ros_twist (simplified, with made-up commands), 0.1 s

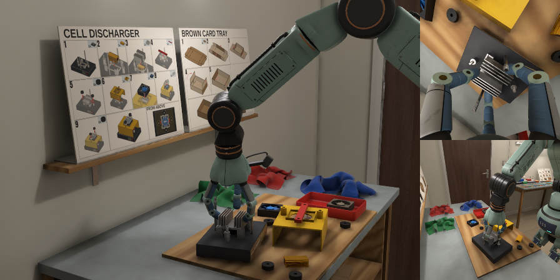R 538 40 93, 5 -21 -98, -24 95 -22, 53, tips 0 -30 144, 34 16 146, -33 15 146. Base. Camera -24 1043 495, 52 -83 -20, -85 -53 -1

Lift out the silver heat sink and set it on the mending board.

twist: {linear: {x: 0.000, y: 0.000, z: 0.000}, angular: {x: 0.00, y: 0.00, z: 0.00}}
gripper: {position: 0.038}
thumb: {thumb_x: 0.000, thumb_y: 0.000, thumb_z: 0.000}
index: {index_x: 0.000, index_y: 0.000, index_z: 0.000}
middle: {middle_x: 0.000, middle_y: 0.000, middle_z: 0.000}
cmd_vel: {linear: {x: 0.000, y: 0.000}, angular: {z: 0.00}}
